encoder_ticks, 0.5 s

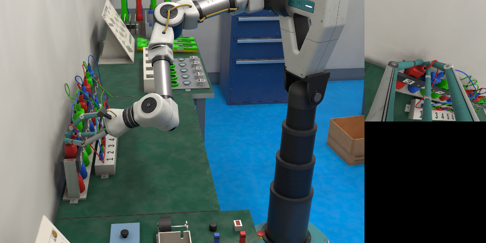R joints 83 8 -125 75 30 -89 -154, 790 -121 194, 73 -57 -39, -53 -82 22, 6, tips 0 -13 200, -4 -5 196, 7 7 199. Torso joints 447. Base. Camera 1041 1111 863, -41 -79 -45, -89 46 0
2994,2142,629,2905,2386,1033,293,6,0,-13,200,-4,-5,196,7,7,199,447,0,0,2048

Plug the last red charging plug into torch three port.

3001,2144,618,2908,2394,1043,296,0,0,-3,200,1,1,199,1,-1,199,447,0,0,2048
